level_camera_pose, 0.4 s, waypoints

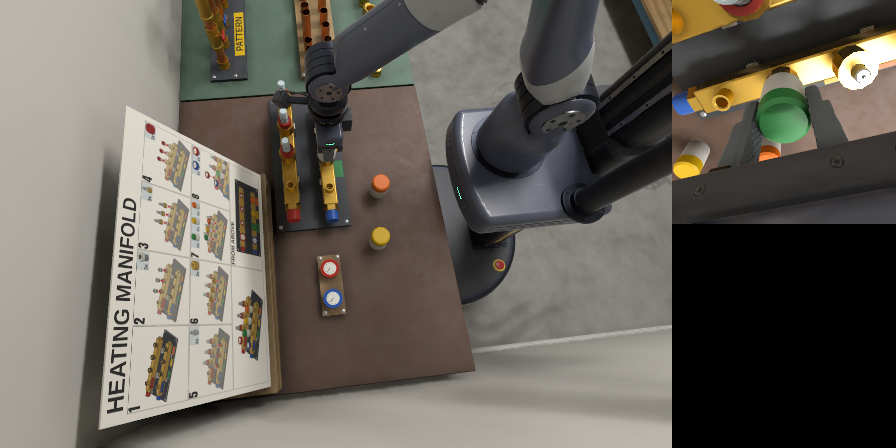R 2 682 398, 0 100 1, -11 -1 99, 39. Base. Camera 801, 3 95 31, 100 -3 0
R500670350500600501489499599039 B500500500

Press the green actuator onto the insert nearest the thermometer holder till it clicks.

R501672350500600501490499599030
